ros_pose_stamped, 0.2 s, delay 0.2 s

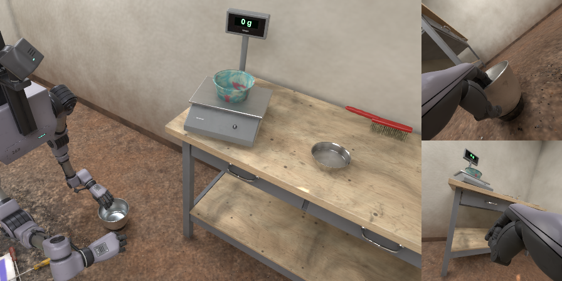R 658 -73 636, -9 70 -71, 52 64 57, 0, tips 21 44 80, 20 47 124, 5 44 74, -11 40 66, -27 38 60. L 117 257 106, 49 -4 -87, -87 6 -49, 35, tips 15 -21 125, 23 -71 126, 5 -71 125, -13 -71 122, -34 -75 110. Base. Camera 1303 -539 1733, -40 66 -64, 83 55 5
right_pose: {position: {x: 0.6582, y: -0.0731, z: 0.6364}, orientation: {x: -0.234, y: -0.895, z: -0.353, w: 0.142}}
right_gripper: {position: 0.0000}
right_thumb: {thumb_x: 0.0211, thumb_y: 0.0444, thumb_z: 0.0803}
right_index: {index_x: 0.0204, index_y: 0.0466, index_z: 0.1243}
right_middle: {middle_x: 0.0050, middle_y: 0.0440, middle_z: 0.0741}
right_ring: {ring_x: -0.0113, ring_y: 0.0403, ring_z: 0.0663}
right_little: {little_x: -0.0270, little_y: 0.0376, little_z: 0.0597}
left_pose: {position: {x: 0.1174, y: 0.2570, z: 0.1060}, orientation: {x: -0.660, y: 0.707, z: -0.186, w: 0.172}}
left_gripper: {position: 0.0348}
left_thumb: {thumb_x: 0.0151, thumb_y: -0.0214, thumb_z: 0.1246}
left_index: {index_x: 0.0226, index_y: -0.0710, index_z: 0.1255}
left_middle: {middle_x: 0.0050, middle_y: -0.0714, middle_z: 0.1252}
left_ring: {ring_x: -0.0129, ring_y: -0.0712, ring_z: 0.1218}
left_little: {little_x: -0.0340, little_y: -0.0754, little_z: 0.1097}
base: {forward: 0.0000, left: 0.0000, turn_left: 0.000}

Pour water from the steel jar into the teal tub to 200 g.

right_pose: {position: {x: 0.6578, y: -0.0730, z: 0.6360}, orientation: {x: -0.233, y: -0.895, z: -0.353, w: 0.143}}
right_thumb: {thumb_x: 0.0211, thumb_y: 0.0444, thumb_z: 0.0802}
right_index: {index_x: 0.0204, index_y: 0.0465, index_z: 0.1247}
right_ring: {ring_x: -0.0111, ring_y: 0.0404, ring_z: 0.0662}
right_little: {little_x: -0.0268, little_y: 0.0369, little_z: 0.0597}
left_pose: {position: {x: 0.1148, y: 0.2576, z: 0.0985}, orientation: {x: -0.664, y: 0.705, z: -0.184, w: 0.168}}
left_gripper: {position: 0.0127}
left_thumb: {thumb_x: 0.0162, thumb_y: -0.0405, thumb_z: 0.1206}
left_index: {index_x: 0.0214, index_y: -0.0598, index_z: 0.1235}
left_middle: {middle_x: 0.0050, middle_y: -0.0648, middle_z: 0.1242}
left_ring: {ring_x: -0.0129, ring_y: -0.0672, ring_z: 0.1218}
left_little: {little_x: -0.0343, little_y: -0.0779, little_z: 0.1097}
